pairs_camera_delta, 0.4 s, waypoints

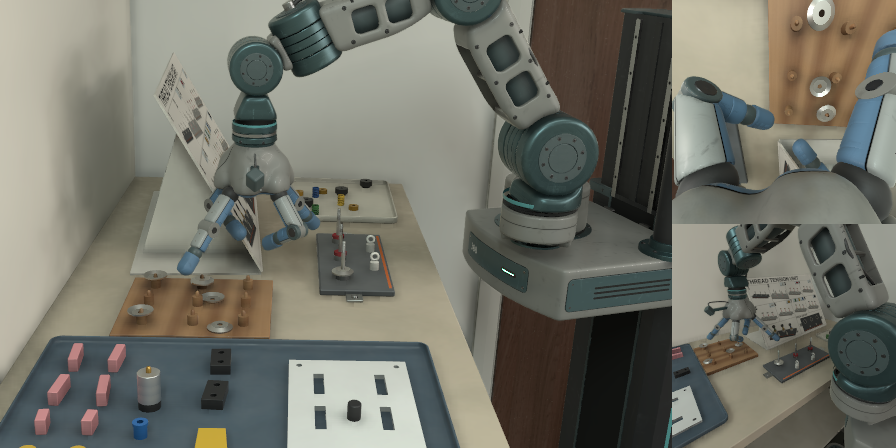R -114 41 1228, -3 95 32, -77 -23 59, 37, tips 0 -28 127, 124 0 138, 0 28 127, -124 0 138. Base. Camera 504, 4 -95 -32

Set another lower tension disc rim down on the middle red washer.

position x=-67 y=+8 z=-10 rotation rx=-0.8 ry=+7.8 rz=+3.0 grip=-1 thumb thumb_x=+0 thumb_y=+1 thumb_z=+0 index index_x=+0 index_y=+0 index_z=+0 middle middle_x=+0 middle_y=+0 middle_z=+1 ring ring_x=+1 ring_y=+0 ring_z=+0 | base forward=+0 left=+0 turn_left=+0.0
